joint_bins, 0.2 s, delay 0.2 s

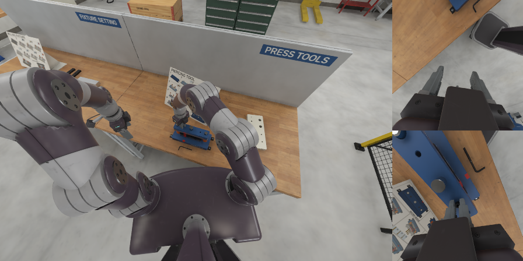R joints -29 48 23 71 -1 38 168, 476 44 140, 1 0 -100, -67 75 -1, 12. L joints 20 2 24 112 0 42 -94, 359 298 313, 1 0 -100, -96 -28 -1, 66. Torso joints 856. Base. Camera 9 -4 866, 50 -4 -86, -9 -100 0

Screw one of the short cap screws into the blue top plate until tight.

128 128 128 128 128 129 126 72 128 128 128 128 128 128 128 179 128 128 128 128
